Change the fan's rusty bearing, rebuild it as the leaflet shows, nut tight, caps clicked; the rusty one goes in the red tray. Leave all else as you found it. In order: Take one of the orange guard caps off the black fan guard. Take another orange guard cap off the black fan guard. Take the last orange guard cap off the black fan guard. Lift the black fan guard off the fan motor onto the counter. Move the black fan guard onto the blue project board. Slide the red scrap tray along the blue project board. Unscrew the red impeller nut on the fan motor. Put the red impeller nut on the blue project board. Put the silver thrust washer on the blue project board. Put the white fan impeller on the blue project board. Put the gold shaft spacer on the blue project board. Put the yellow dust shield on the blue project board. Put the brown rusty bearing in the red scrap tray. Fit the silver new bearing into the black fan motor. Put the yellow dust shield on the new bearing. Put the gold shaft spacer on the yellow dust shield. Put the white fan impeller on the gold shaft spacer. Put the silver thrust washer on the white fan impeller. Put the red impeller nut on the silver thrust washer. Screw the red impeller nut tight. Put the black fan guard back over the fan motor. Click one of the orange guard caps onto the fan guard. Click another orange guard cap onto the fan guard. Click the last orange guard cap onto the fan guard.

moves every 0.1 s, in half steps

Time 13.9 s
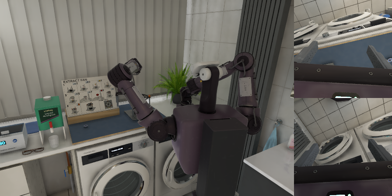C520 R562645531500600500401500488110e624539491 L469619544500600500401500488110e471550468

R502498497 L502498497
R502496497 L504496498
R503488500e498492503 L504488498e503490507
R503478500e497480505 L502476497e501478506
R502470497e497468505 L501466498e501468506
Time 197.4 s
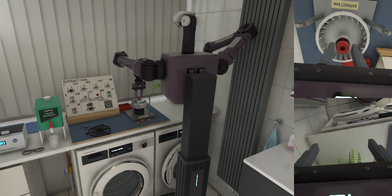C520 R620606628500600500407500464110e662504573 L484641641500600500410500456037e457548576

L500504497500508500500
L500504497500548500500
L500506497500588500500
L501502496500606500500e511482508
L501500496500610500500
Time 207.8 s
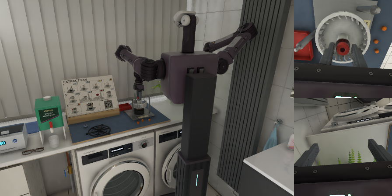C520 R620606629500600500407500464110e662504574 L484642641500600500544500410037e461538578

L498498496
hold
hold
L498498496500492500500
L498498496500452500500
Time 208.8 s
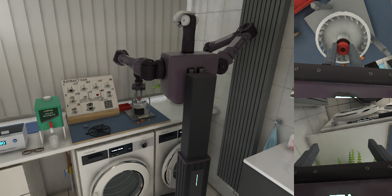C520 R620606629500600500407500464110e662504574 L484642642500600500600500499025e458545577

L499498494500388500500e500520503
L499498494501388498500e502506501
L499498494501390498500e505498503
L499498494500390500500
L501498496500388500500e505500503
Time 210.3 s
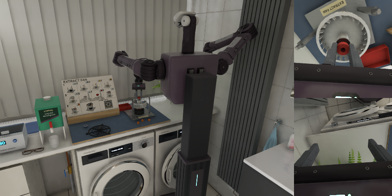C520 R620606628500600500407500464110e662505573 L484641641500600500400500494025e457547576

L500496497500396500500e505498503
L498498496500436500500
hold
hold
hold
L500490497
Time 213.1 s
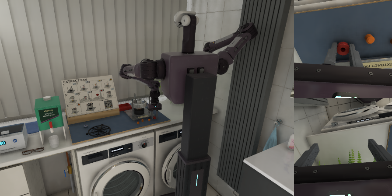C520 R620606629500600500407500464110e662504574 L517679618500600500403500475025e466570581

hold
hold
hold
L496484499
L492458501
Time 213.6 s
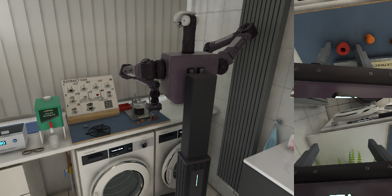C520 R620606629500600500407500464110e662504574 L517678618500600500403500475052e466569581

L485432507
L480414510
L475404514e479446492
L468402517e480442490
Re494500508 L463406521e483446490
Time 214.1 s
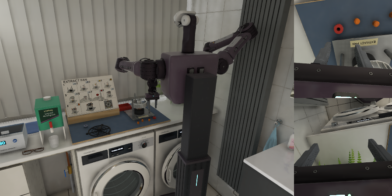C520 R620606629500600500407500464110e662504574 L511654622500600501403500475052e459556578

L460410525e491440491
L451416531e493438490
L439426538e500436490
L429446545e505448493
L422470550e507474500
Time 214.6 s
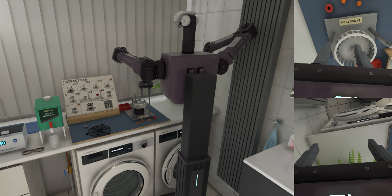C520 R620606628500600500407500464110e662504574 L496634633500600500403500475052e456540575

L429490545
L447500533
L467502518
L487500505
hold
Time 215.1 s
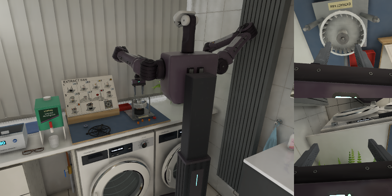C520 R620606629500600500407500464110e662504574 L484633641500600500403500475052e457540575

hold
hold
L500514497
L500532500
L500544497
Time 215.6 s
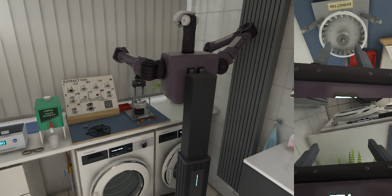C520 R620606628500600500407500464110e662504574 L484636641500600500403500475052e458542576

L500546497
L500538497
L498526496
L498514496
hold
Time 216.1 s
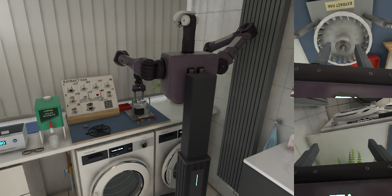C520 R620606629500600500407500464110e662504574 L484645641500600500403500475052e458547577

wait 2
L500498497500500500460
L500498497500500500460
L500498497500500500460
hold
L498498496500500500460
L498498496500500500465
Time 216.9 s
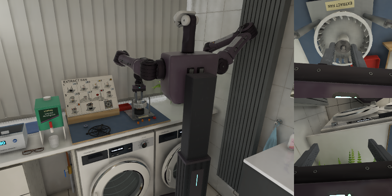C520 R620606629500600500407500464110e662504574 L484645641500600500403500475034e459547578

hold
hold
L500486497
L500466497e506480502
L497450480e489466485
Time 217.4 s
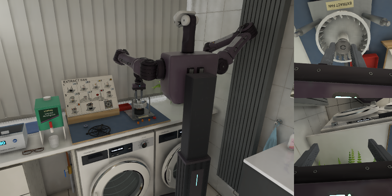C520 R620606629500600500407500464110e662504574 L484641641500600500403500475034e458544577

L489446450
L480454424
L473464407
L471488399
L474518403
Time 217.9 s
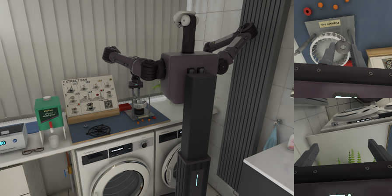C520 R620606628500600500407500464110e662504574 L479632621500600501403500475034e444539560

L476548409e462520446
L480570422e471526457
L483582434e477534467
L486588441e481552472
L488592445e483558473
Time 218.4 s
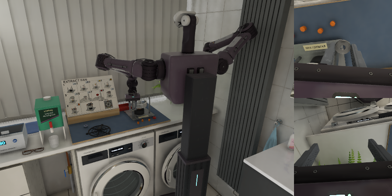C520 R620606629500600500407500464110e662504574 L473654600500600500403500475034e435548548

L487594449e490548483
L489590457e497544490
L493580465e498552489
L495566477e501540496
L496552485
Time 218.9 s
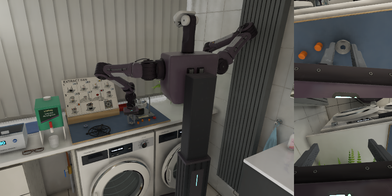C520 R619606628500600500407500464110e662504574 L471676590500600500403500475034e434561544

L500532493
hold
L501502498
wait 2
L501502498500500500514
hold
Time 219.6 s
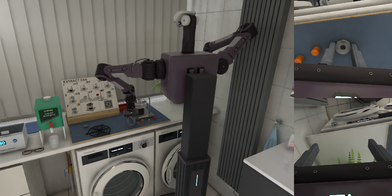C520 R620606628500600500407500464110e662504574 L471679590500600500403500475034e434563545

hold
hold
hold
L500500497
L500494497
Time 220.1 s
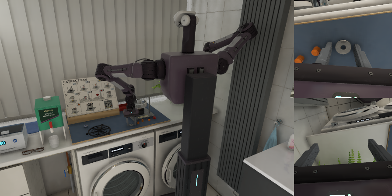C520 R620606628500600500407500464110e662504574 L471679590500600500403500475048e434563545

L500482497
L502466504
L505452513
L507438525
L510424534
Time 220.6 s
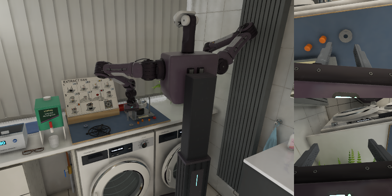C520 R619606628500600500407500464110e662504574 L472667594500600500403500475048e433559544

L513414544e507464525
L514412546e510464527
L514414546e512466528
L514416549e517466534
L517420556e526456546
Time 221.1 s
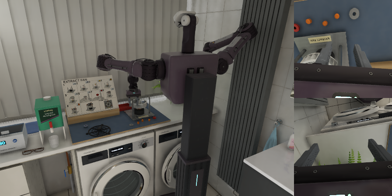C520 R619606628500600500407500464110e662504574 L475643608500600500403500475048e436549550

L519428563e533446550
L521438571e544444559
L522452579e552458564
L522472587e558484571
L523494588e562500571
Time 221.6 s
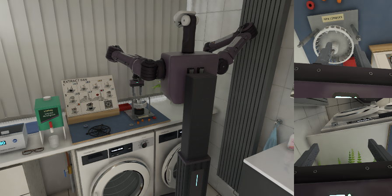C520 R620606629500600500407500464110e662504574 L481630631500600500403500475048e448538566

L521508574
L513512554
L508508530
hold
hold
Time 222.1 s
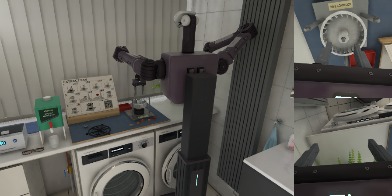C520 R620606629500600500407500464110e662504574 L485633641500600500403500475048e458540576

L498498496
hold
L498512499
L498534499
L497556498
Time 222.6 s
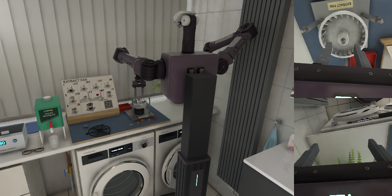C520 R620606629500600500407500464110e662504574 L484638642500600500403500475048e458542576

L498570496
L498566496
L498550496e514522512
L500530497e509512509
L500510497
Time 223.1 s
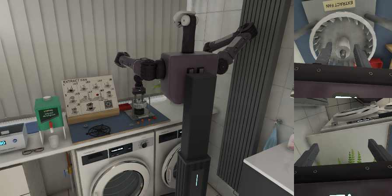C520 R620606629500600500407500464110e662504574 L484652642500600500403500475048e460549579

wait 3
L500498497500500500460
L500498497500500500460
L500498497500500500460
hold
hold
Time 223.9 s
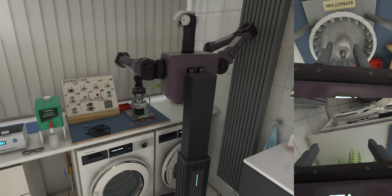C520 R620606629500600500407500464110e662504574 L484652642500600500403500475038e460549579

L500500497501500498462
hold
hold
L500490497
L500474497
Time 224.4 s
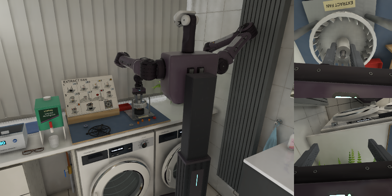C520 R620606629500600500407500464110e662504574 L484651642500600500403500475028e459549578

L500456497
L499444494
L498438496
L500434497
L491428491e500460490
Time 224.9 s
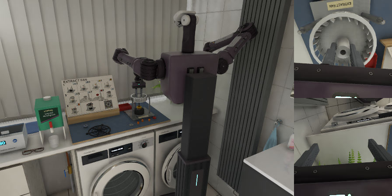C520 R620606628500600500407500464110e662504574 L484636641500600500403501475028e457542576

L476418483e491452479
L453422466e478446462
L430438450e464458450
L416462442e456478441
L408486439e454494440
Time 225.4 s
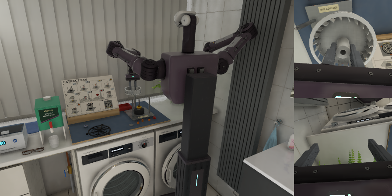C520 R620606629500600500407500464110e662504574 L472619634500600501403501475028e448530563

L408512439e456508441
L413534443e461518448
L426556449e467532460
L441574458e474544474
L454590468e484546491
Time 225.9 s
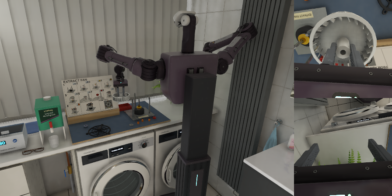C520 R619606628500600500407500464110e662504574 L448631618501600500403501475028e437537548

L467600477e492546504
L479604485e495562511
L488606489e500564517
L493602493e505552523
L498588496502500501500
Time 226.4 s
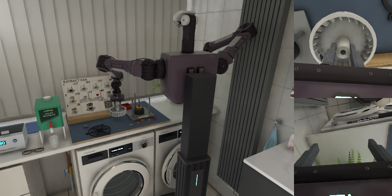C520 R619606629500600500407500464110e662504574 L442660614501600500403501475028e436552551

L502570497
L504552498
L501532498
hold
hold
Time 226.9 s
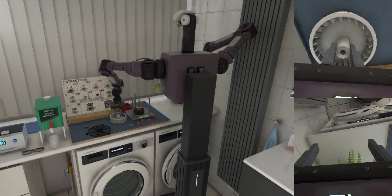C520 R620606628500600500407500464110e662504574 L442673614500600500403500475028e438558554

hold
L500502497500500500513
hold
hold
hold
L501498498
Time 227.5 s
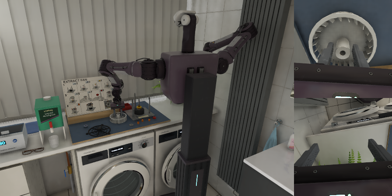C520 R619606629500600500407500464110e662504574 L442673614500600500403500475041e438558554

hold
L501494498
L501484498
L501472498
L500462497
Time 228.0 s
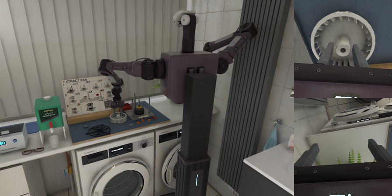C520 R619606628500600500407500464110e662504574 L442670614500600500403500475041e437557553

L504456498
L510444503
L520432510e500470500
L530422516e506462509
L538416522
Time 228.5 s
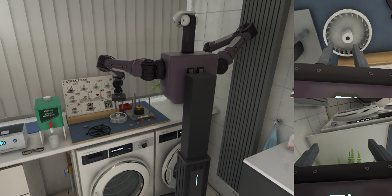C520 R619606628500600500407500464110e662504574 L444656616500600501403500475041e436549551

L546416528
L552424530
L562434537
L570444543
L575462546e544482559
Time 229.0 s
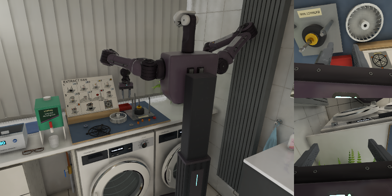C520 R619606628500600500407500464110e662504574 L459635626500600500403500475041e442542559

L581478548e551486563
L583492549
L578502546
L559508535
L538506522
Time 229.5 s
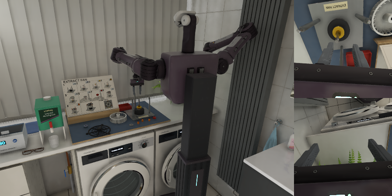C520 R620606629500600500407500464110e662504574 L482632640500600500403500475041e455541574

L517502510
hold
hold
hold
L498522496
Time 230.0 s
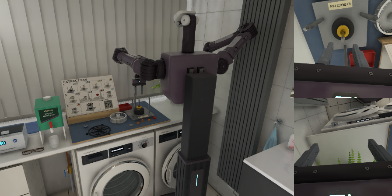C520 R620606628500600500407500464110e662504574 L484633642500600500403500475041e457542576

L498546496
L500566497e511528513
L500576497
L500578497
L498574496
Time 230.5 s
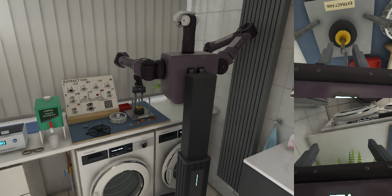C520 R620606629500600500407500464110e662504574 L484651642500600500403500475041e459551578

L498558496
L500540497
L500520497
hold
hold
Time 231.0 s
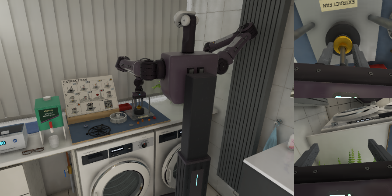C520 R620606629500600500407500464110e662504574 L484661641500600500403500475041e461557579

hold
hold
hold
L500498497500500500460
hold
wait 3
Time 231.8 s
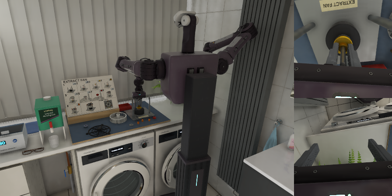C520 R620606629500600500407500464110e662504574 L484661642500600500403500475019e461556579

hold
hold
hold
L498488496
L498470496
L500450497
